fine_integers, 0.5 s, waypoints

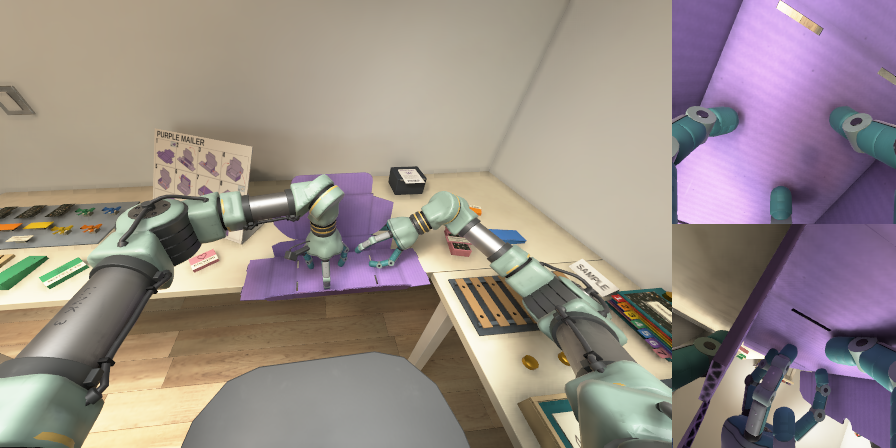R 532 -149 43, 4 82 -58, -100 4 -1, 71, tips 0 -46 147, 34 22 146, -38 22 146. L 497 -30 18, -1 0 -100, 52 85 0, 76, tips 0 45 147, 38 -23 147, -41 -27 147. Base. Head -7 40. Camera 108 -12 513, 76 -9 -65, -12 -99 0
53214,-14891,4267,-16043,16694,8221,7095,0,-4557,14656,3379,2215,14599,-3847,2227,14646,49671,-3023,1836,-8552,-30175,44,7617,0,4480,14730,3837,-2263,14740,-4101,-2665,14707,0,0,0,-1217,7002

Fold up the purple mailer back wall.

53108,-14817,3555,-15993,16721,8290,7664,0,-3955,14554,4986,2368,14703,-3920,2289,14649,49917,2121,4773,-4713,-31021,1495,7405,0,4391,14716,3880,-2271,14656,-3888,-2265,14665,11,10,6,-1222,7001
